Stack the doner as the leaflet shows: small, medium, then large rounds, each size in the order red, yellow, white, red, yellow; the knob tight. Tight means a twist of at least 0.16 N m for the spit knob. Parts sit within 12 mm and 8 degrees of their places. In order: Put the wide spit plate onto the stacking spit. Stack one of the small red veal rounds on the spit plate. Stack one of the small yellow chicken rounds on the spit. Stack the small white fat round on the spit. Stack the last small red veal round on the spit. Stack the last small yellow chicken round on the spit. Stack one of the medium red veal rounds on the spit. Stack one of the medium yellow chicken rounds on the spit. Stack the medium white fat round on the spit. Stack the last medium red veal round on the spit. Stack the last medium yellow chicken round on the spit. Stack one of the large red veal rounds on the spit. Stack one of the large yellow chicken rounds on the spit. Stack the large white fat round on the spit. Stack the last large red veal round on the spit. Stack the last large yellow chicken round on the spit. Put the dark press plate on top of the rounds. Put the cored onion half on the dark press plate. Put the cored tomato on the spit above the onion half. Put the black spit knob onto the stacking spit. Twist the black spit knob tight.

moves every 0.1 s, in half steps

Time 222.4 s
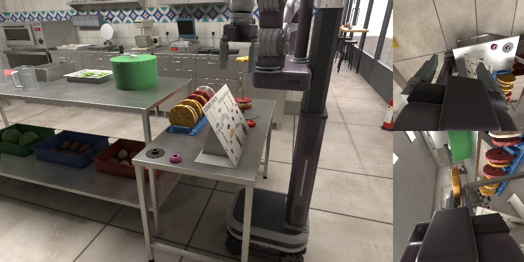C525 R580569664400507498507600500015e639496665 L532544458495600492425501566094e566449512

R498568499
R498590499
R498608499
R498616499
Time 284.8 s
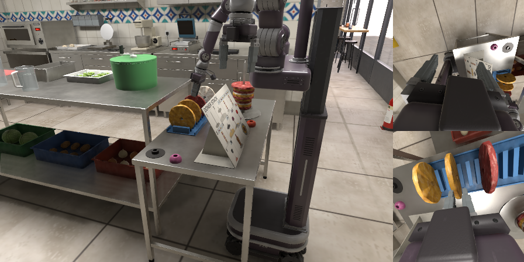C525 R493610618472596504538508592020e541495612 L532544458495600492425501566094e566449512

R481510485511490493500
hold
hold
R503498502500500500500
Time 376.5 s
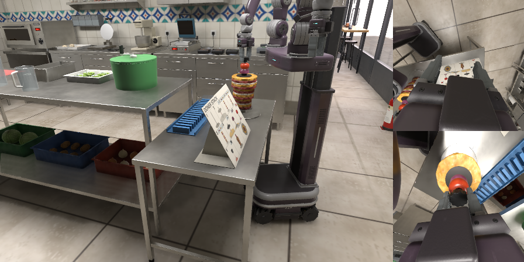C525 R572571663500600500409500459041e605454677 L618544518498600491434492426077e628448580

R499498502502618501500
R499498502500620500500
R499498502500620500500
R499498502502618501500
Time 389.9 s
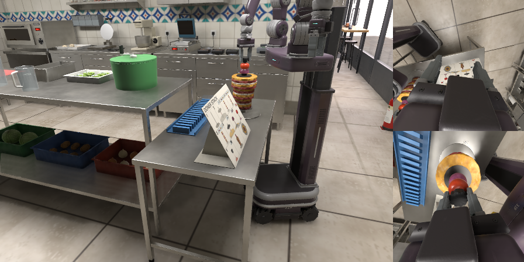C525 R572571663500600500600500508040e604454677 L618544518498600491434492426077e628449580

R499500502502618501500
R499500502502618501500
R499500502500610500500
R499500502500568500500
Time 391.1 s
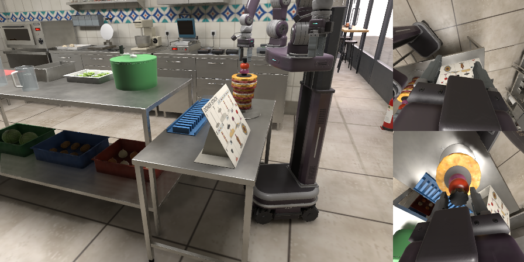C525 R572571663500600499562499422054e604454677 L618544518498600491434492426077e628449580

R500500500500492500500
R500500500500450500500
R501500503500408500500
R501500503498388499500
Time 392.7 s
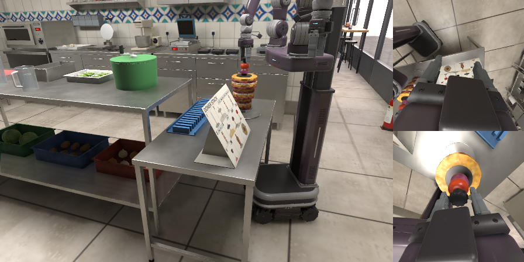C525 R572571663500600500460500592054e604454677 L618544518498600491434492426077e628449580

R499500502500384500500
R501498503498384499500
R501498503498386499500
R502500501500384500500
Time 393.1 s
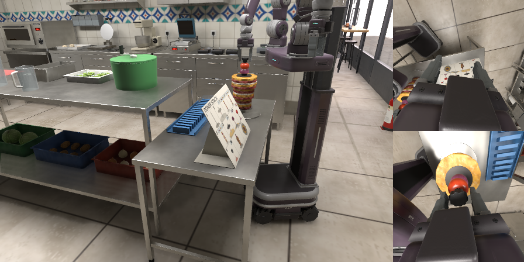C525 R572571663500600500402500517054e604454677 L618544518498600491434492426077e628449580

R500500500499384502500
R499500502497384501500
R501500503498386499500
R501498503500384500500
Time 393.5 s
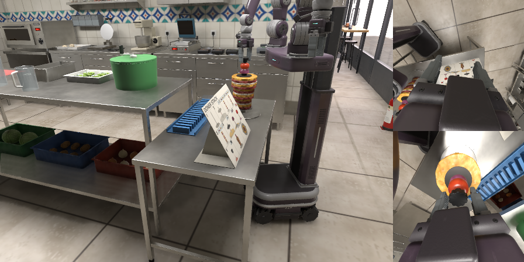C525 R572571663500600500424500435054e604454677 L618544518498600491434492426077e628449580

R499498502500392500500
R500500500500432500500
R502500501
hold
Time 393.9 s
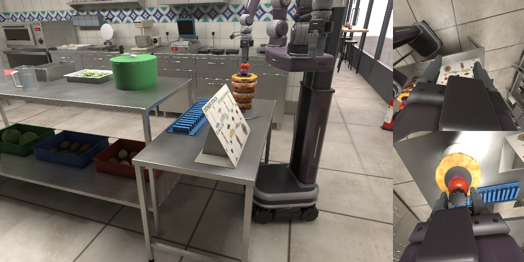C525 R572571663500600500466500406054e604454677 L618544518498600491434492426077e628449580

hold
R499500502498500499484
hold
hold
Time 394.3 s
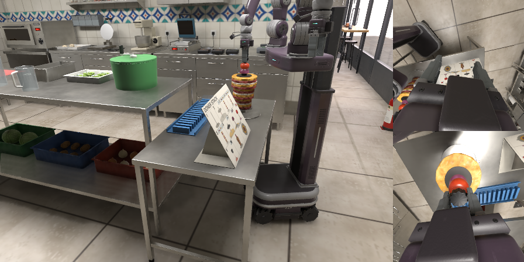C525 R572571663501600500466500406041e604455677 L618544518498600491434492426077e628449580

R500498500499500502496
R500498500500508500500
R500500500500548500500
R500500500502592501500
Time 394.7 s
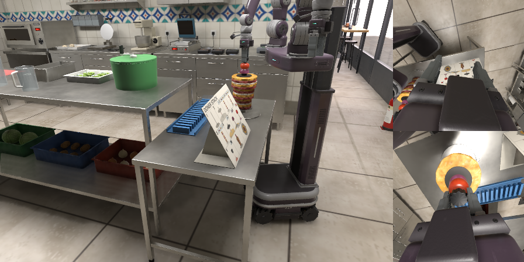C525 R572571663500600500452500412040e604454677 L618544518498600491434492426077e628449580

R499500502502612501500
R500500500500616500500
R500500500500616500500
R500500500500616500500
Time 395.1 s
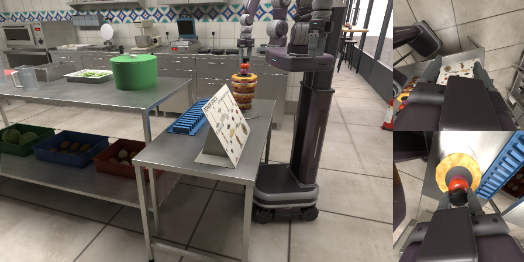C525 R572571663500600500402500479040e605454677 L618544518498600491434492426077e628449580

R500500500501616498500
R500500500503616499500
R498500499502616501500
R498500499500616500500
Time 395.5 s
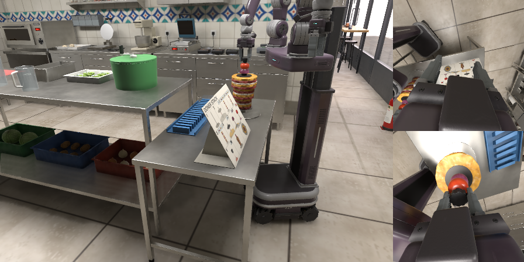C525 R572572663500600500421500562040e604455677 L618544518498600491434492426077e628449580

R497500501500616500500
R497500501502618501500
R497500501502616501500
R497500501502616501500
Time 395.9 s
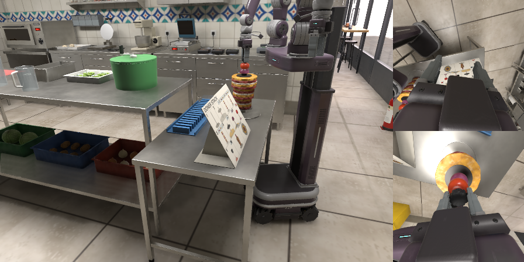C525 R572572663501600500498500600040e604455677 L618544518498600491434492426077e628449580

R497500501502616501500
R497500501502616501500
R497500501502616501500
R499500502503616499500
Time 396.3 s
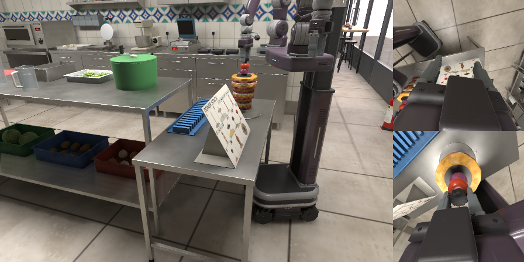C525 R572572663500600499575501566040e604455677 L618544518498600491434492426077e628449580

R499500502503616499500
R499500502503616499500
R499500502500616500500
R499500502500616500500
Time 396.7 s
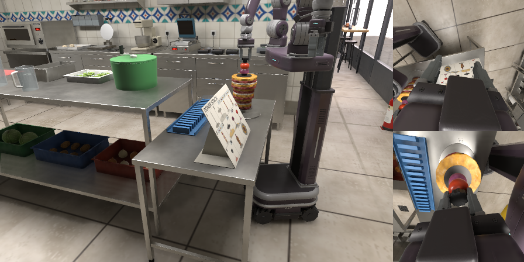C525 R572572663500600500599500485040e604455677 L618544518498600491434492426077e628449580

R499500502500616500500
R499500502503608499500
R499500502503568499500
R499500502500528500500
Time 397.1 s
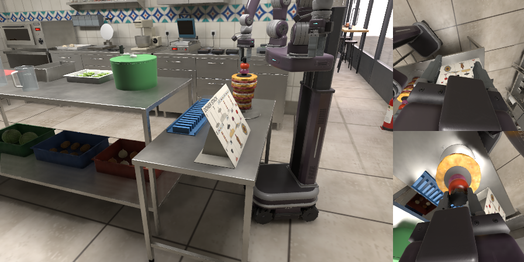C525 R572572663500600500567500426041e604455677 L618544518498600491434492426077e628449580

hold
hold
hold
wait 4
R500500504500500500520
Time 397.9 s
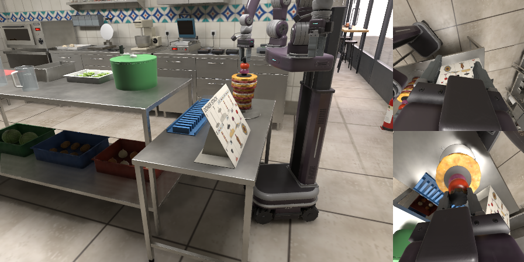C525 R572572663500600500563500422040e604455677 L618544518498600491434492426077e628449580

hold
hold
hold
R502482501500500500510
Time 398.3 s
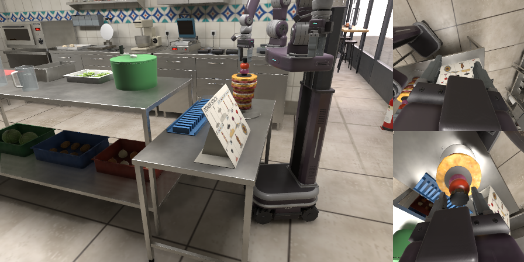C525 R572571663501600500563500422070e604455677 L618544518498600491434492426077e628449580

R500450500
R498438527500488500500
R497454570500466500500
R495472596500450500500
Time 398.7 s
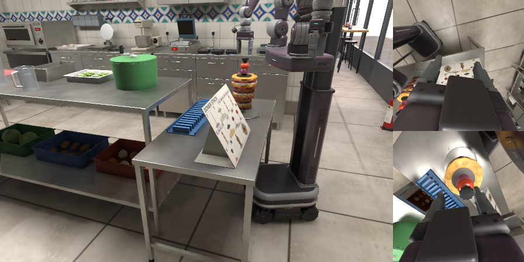C525 R572561672500600499575500433070e614451682 L618544518498600491434492426077e628449580

R492478602500448500500
R493482588500454500500
R496486567503464499500
R498490543503478499500
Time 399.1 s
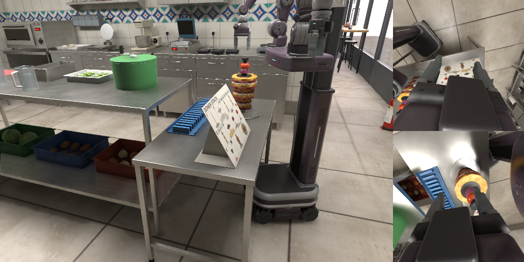C525 R571557689500600499591500459070e618450686 L618544518498600491434492426077e628449580

R500494521503490499500
hold
hold
R499500502
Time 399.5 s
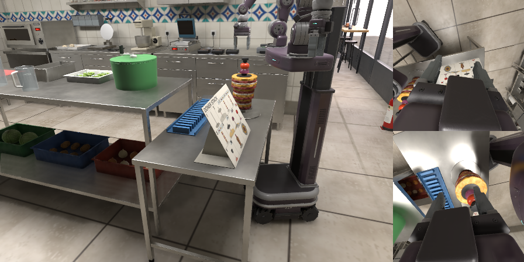C525 R571557690500600500592500461070e618450686 L618544518498600491434492426077e628449580

hold
hold
R497500501
hold
hold
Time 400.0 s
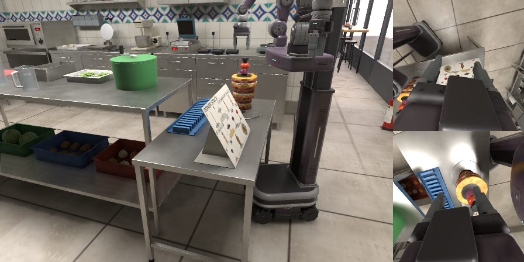C525 R570557690500600500592500461070e618450686 L618544518498600491434492426077e628449580

hold
hold
hold
hold
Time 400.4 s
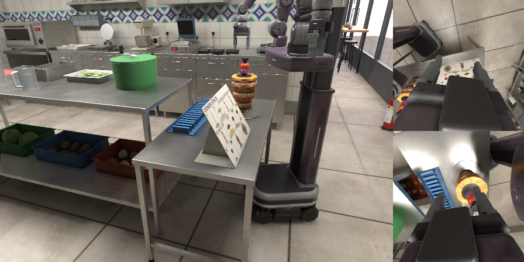C525 R570557690500600500592500461070e618450686 L618544518498600491434492426077e628449580

hold
hold
hold
hold
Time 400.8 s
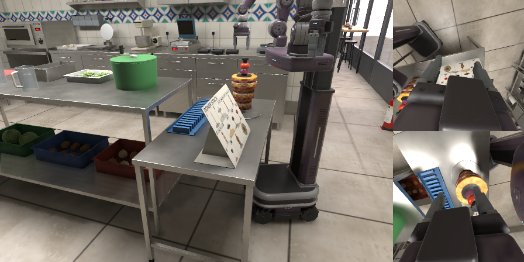C525 R570557690500600500592500461070e618450686 L618544518498600491434492426077e628449580

done
